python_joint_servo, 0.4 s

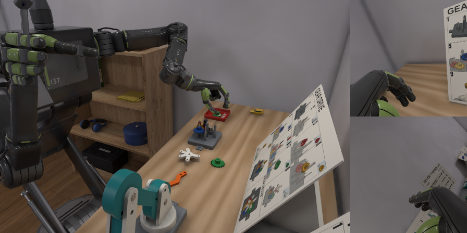R joints 41 10 -6 132 -17 -79 92, 538 -247 428, 95 32 -2, 32 -92 23, 96, tips 15 -12 123, 21 106 124, 4 106 125, -13 107 122, -28 104 102. L joints 99 51 -115 116 29 -92 134, 547 303 138, 47 10 -88, -52 -78 -36, 31, tips 15 -24 124, 24 -70 125, 7 -70 125, -10 -40 66, -22 -39 59. Torso joints 379. Base. Camera 878 -458 491, -52 74 -43, 82 57 -1
right.servo_j([0.710, 0.176, -0.104, 2.305, -0.295, -1.377, 1.603])
right.gripper.move(0.096)
right.move_thumb(0.015, -0.012, 0.123)
right.move_index(0.021, 0.106, 0.124)
right.move_middle(0.004, 0.106, 0.125)
right.move_ring(-0.013, 0.107, 0.122)
right.move_little(-0.028, 0.104, 0.102)
left.servo_j([1.736, 0.886, -2.013, 2.031, 0.507, -1.606, 2.336])
left.gripper.move(0.031)
left.move_thumb(0.015, -0.024, 0.124)
left.move_index(0.024, -0.070, 0.125)
left.move_middle(0.007, -0.070, 0.125)
left.move_ring(-0.010, -0.040, 0.066)
left.move_little(-0.022, -0.039, 0.059)
torso.move(0.379)
base.move(0.000, 0.000, 0.000)

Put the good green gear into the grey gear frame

right.servo_j([0.706, 0.177, -0.103, 2.307, -0.294, -1.375, 1.603])
left.servo_j([1.747, 0.654, -1.916, 1.743, 0.855, -1.496, 2.060])
left.move_little(-0.021, -0.039, 0.059)
torso.move(0.380)
